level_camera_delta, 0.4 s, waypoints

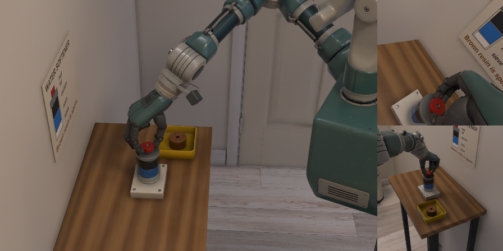R -98 861 1079, 1 100 0, -93 1 -36, 23, tips 15 28 124, 24 67 125, 6 67 125, -10 41 57, -22 41 52. Base. Camera 985, 0 60 80, 100 0 0

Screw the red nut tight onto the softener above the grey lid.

R499500501500587500485t502521493i498490497m499489496r499501499l500501500 B500500500
